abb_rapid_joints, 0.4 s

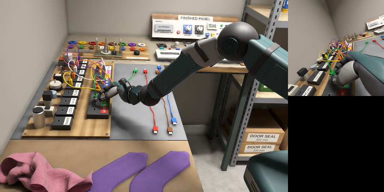R joints -48 60 81 -30 71, 562 604 61, 4 88 -47, 100 -3 2, 5, tips 16 33 124, 15 61 126, 7 45 64. Torso joints 626. Base. Camera -387 524 608, 87 -9 -49, -7 -100 6
MoveAbsJ [-47.6,60.4,80.6,-30.0,71.5], vmax, fine, tool0;
g_MoveTo 5.1;
Set_thumb [16.0,32.9,124.3];
Set_index [15.3,61.3,125.9];
Set_middle [6.9,44.7,63.5];
Set_torso [626.4];
Set_base [0.0,0.0,0.0];

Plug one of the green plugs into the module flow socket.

MoveAbsJ [-47.6,60.5,80.5,-29.9,71.5], vmax, fine, tool0;
g_MoveTo 0.0;
Set_thumb [16.0,47.2,120.0];
Set_index [18.0,46.3,121.2];
Set_middle [6.9,44.8,62.6];
